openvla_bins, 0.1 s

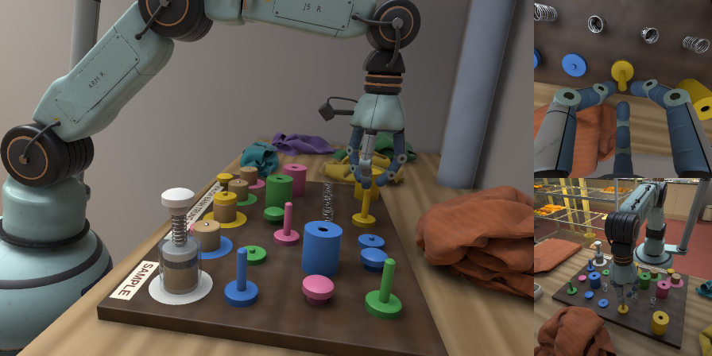R 184 1 639, -5 95 31, 48 -25 84, 23, tips 0 -19 147, 17 10 147, -17 10 147. Base. Camera 297, 4 -95 -31

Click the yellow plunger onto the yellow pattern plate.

128 130 128 128 128 128 42 128 128 128 128 128 128 128 128 128 128 128 128
